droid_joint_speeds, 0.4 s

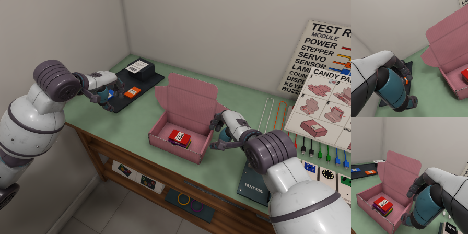R joints 57 53 -39 118 54 -51 38, 699 -147 1008, 12 41 -90, 93 27 25, 46, tips 22 25 153, 30 91 155, 6 91 154. L joints 45 28 -12 129 17 -97 29, 672 233 1040, 21 0 -98, -97 -7 -21, 44, tips 21 -26 153, 30 -90 154, 6 -90 154. Torso joints 490. Base. Camera 241 -209 1558, 63 28 -72, 42 -91 1

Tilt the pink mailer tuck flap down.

[-0.04, -0.11, 0.19, -0.15, -0.15, -0.10, 0.55, 0.62, 0.000, 0.000, 0.000, 0.000, 0.000, 0.000, 0.000, 0.000, 0.000, 0.44, -0.28, -0.33, -0.26, -0.16, -0.17, 0.03, 0.63, 0.000, 0.000, 0.000, 0.000, 0.000, 0.000, 0.000, 0.000, 0.000, 0.000, 0.000, 0.000, 0.000]
